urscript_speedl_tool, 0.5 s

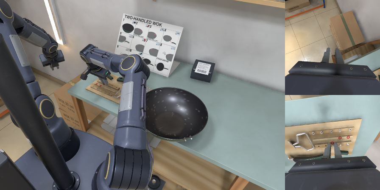R -210 692 874, 15 95 26, -85 -1 53, 11. L -495 644 944, -24 88 41, 86 0 51, 17. Base. Camera 746, 0 67 74, 100 0 0

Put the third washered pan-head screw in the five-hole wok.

speedl(in_tool([-0.014, -0.102, -0.086, -0.36, 0.17, 0.65]), a=5) # right
rq_move(234) # right
speedl(in_tool([-0.071, 0.099, -0.040, 0.00, 0.00, 0.00]), a=5) # left
rq_move(216) # left
set_base([0.000, 0.000, 0.000])
